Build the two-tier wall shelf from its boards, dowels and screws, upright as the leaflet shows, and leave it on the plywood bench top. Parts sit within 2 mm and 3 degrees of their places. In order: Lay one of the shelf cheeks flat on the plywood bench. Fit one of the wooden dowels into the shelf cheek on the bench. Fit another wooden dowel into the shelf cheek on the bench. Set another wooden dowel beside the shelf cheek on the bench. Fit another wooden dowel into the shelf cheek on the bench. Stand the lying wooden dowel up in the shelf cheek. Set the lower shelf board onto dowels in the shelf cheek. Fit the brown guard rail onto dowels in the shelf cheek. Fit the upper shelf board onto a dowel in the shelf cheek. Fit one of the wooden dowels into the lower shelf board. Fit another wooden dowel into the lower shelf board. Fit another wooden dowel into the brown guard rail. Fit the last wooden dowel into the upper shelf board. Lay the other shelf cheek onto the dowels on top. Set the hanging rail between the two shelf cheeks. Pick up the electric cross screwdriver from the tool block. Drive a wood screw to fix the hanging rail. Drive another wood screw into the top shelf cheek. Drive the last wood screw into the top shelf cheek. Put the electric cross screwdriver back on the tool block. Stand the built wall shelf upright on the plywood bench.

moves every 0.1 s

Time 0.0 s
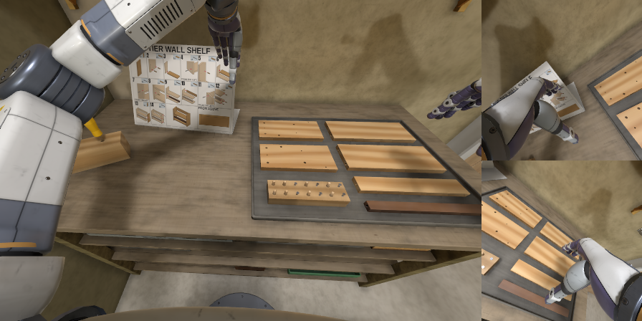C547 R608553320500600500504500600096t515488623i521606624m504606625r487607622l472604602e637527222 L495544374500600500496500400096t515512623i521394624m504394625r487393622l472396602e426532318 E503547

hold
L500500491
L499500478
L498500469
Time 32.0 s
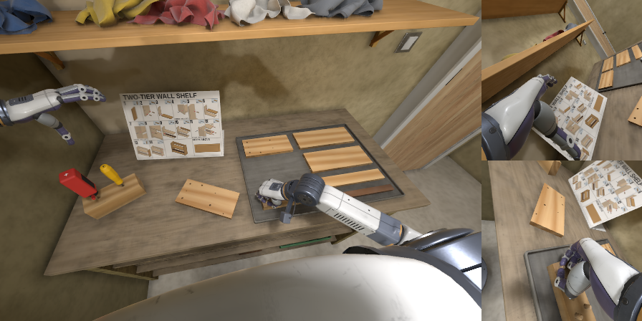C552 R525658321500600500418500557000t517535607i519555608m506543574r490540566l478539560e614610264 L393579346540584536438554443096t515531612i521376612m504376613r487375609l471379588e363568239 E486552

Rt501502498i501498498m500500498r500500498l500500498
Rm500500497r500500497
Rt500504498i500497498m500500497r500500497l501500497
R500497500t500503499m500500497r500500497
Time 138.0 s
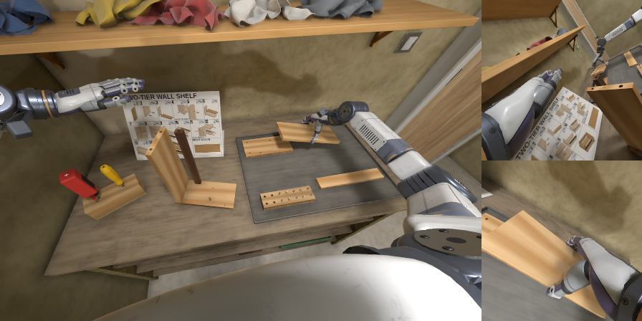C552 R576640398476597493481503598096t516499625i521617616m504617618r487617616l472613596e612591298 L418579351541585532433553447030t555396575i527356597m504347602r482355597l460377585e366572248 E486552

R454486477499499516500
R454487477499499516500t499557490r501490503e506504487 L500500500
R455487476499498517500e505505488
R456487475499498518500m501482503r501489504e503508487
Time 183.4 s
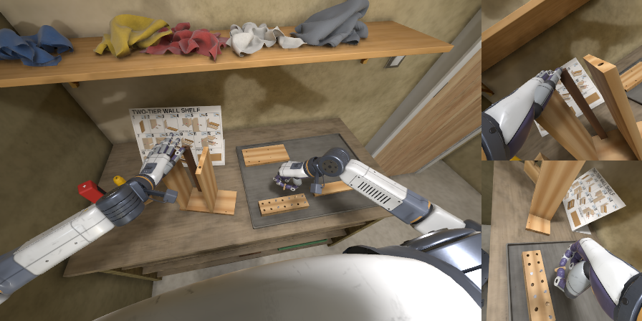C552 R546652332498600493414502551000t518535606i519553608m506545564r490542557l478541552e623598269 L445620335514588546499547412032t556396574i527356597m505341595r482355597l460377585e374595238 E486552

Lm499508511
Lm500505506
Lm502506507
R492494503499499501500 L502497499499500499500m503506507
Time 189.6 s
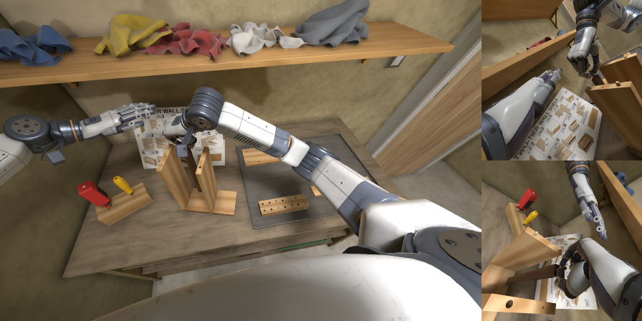C552 R454604347497597524405490529000t518535607i519554608m506545564r490542557l478541552e551596323 L418598351542584533434554448030t556396574i527356597m504346602r482355597l460377585e365571245 E486552

Rt500491500i499512499m500499502r500500502l500500502
Rt500494500i499509500m500499505r500498503l500500503
Rt500499500i499505500m500500506r500499506l500499503
Rt500502500i499501500m500500506l500500503
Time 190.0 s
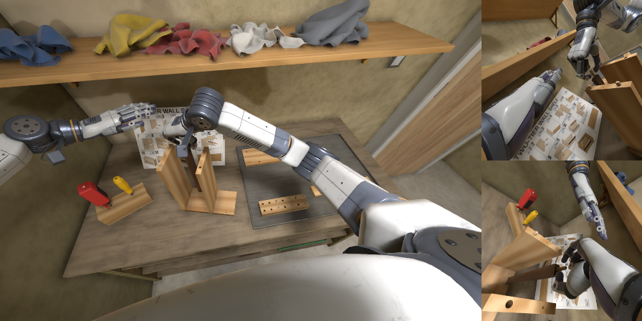C552 R454604347497597524405490529011t518528607i518564608m506544569r490540561l478541555e551596323 L418598351542584533434554448030t556396574i527356597m504346602r482355597l460377585e365571245 E486552

R500494500m500500505r500500504l500500502
R500483500
R509476501497500502500r500500502l500500501 L503501500499498500500
R525477502493500505500 L509502500498495500500
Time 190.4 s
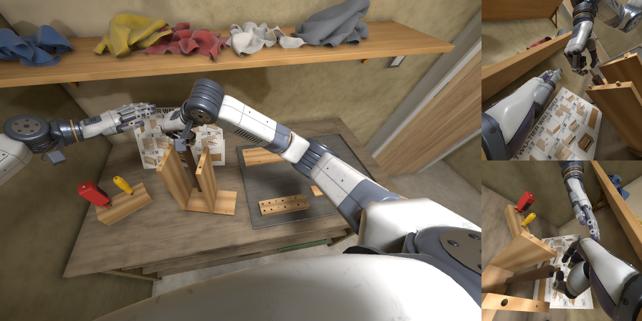C552 R455598347496597523405490529009t518530607i518565608m507544574r490540565l478541557e551593324 L419598351542585533434553447030t556396574i527356597m504346602r482355597l460377585e365571245 E486552

R540489504490499507500 L517502500498491500500
R550505504488499509500l501499501 L525503500497488501500
R551517504488500509500 L528504499496486501500
R546521503489501507500 L526504500496485501500e497474505
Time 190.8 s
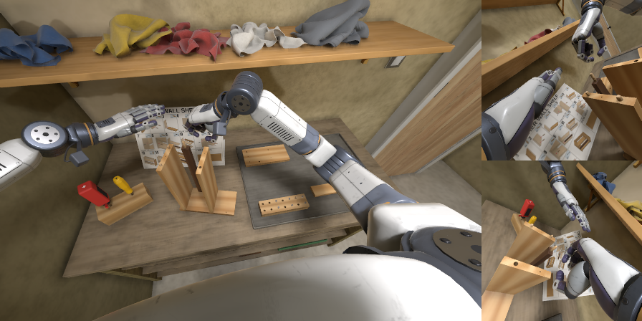C552 R472599348485599508406483531009t518530607i518565608m507544574r490540566l478540558e569598320 L427600351536587535443550435030t556396574i527356597m504346602r482355597l460377585e364567244 E486552

R539521502492500505500l500499501 L523503499497487501500e498467509
R532520502494501504500 L518502499497489500500e500474510
R526519501496501503500 L517503498498491500500e502489509
R523518500497502502500 L516503499498492500500e503503508
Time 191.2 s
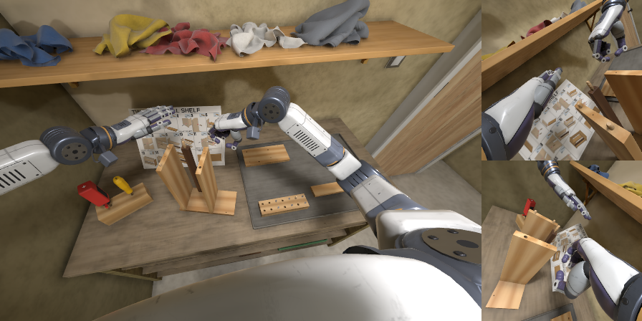C552 R486607348478598499408480533009t518530607i518565608m507544574r490540566l478539559e584603311 L435601350529588537454547424030t556396574i527356597m504346602r482355597l460377585e364557248 E486552

R526520500498502502500l501500500 L518503499497491500500
R533527499498504502500 L522504500496488500500
R539533498498505502500 L526504501496485501500
R541538496499507501500 L529504501497484501500
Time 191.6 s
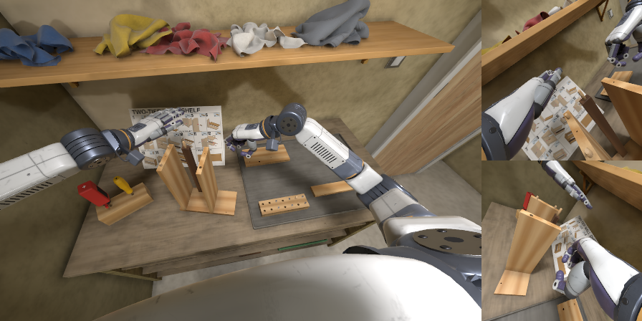C552 R499617348476597497410479539009t518530607i518565608m507544574r490540566l479539559e598606300 L444603350523590536467542416030t556396574i527356597m504346602r482355597l460377585e367566253 E486552

R541538495500508500500 L530504501497483501500
R539538494501510498500 L529505501496483501500
R539538493501511497500 L527506501496485501500
R540537492501512496500 L522513500497488501500
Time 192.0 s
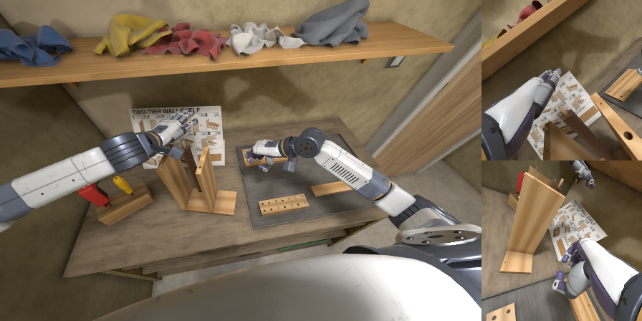C552 R516633345477597501416480550009t518530607i518565608m507544574r490540566l479539559e611604284 L455605351514592536487538408030t556396574i527356597m504346602r482355597l460377585e375575265 E486552

R541536491500512496500 L515516500498492501500
R541534490500513495500 L507512499499496500500
R541533489499514494500e517492467
R542531489498515493500
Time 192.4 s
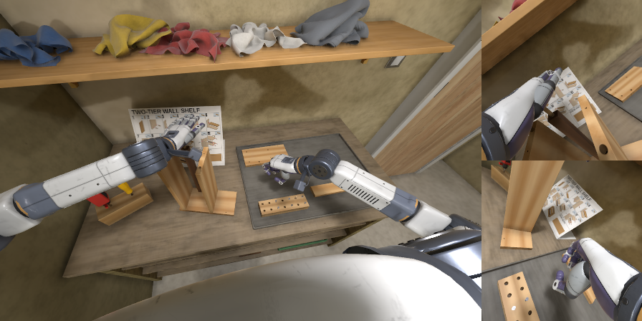C552 R533648342484599504426485565009t518530607i518565608m507544574r490540566l479539559e621600270 L459610350511593535494536407030t556396574i527356597m504346602r482355597l460377585e379580269 E486552

R543530489498515493500
R544528490497515493500
R543527490496515493500
R538525491497514493500
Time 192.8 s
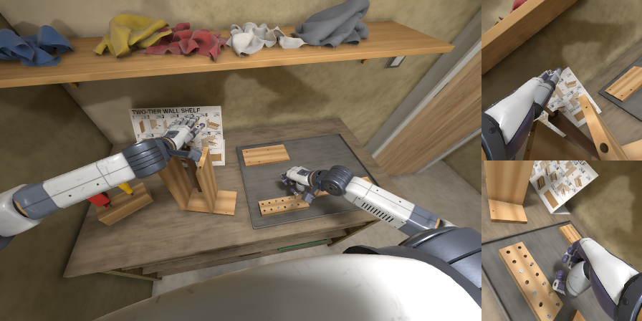C552 R552659337494600502441495580009t518530607i518565608m507544574r490540566l479539559e626597259 L459610350511593535494536407030t556396574i527356597m504346602r482355597l460377585e379579269 E486552

R530524492497511494500
R518524495498507496500 L500500500
R509522498
R502514499
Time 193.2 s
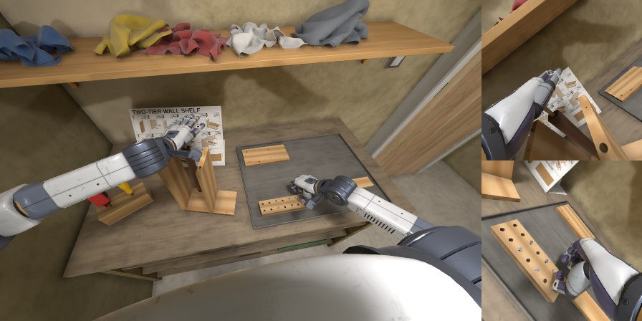C552 R561669335500600500450500586009t518530607i518565608m507544574r490540566l479539559e625599253 L459609350511593535494536407030t556396574i527356597m504346602r482355597l460377585e379579269 E486552

hold
hold
hold
R500504500
R500509501
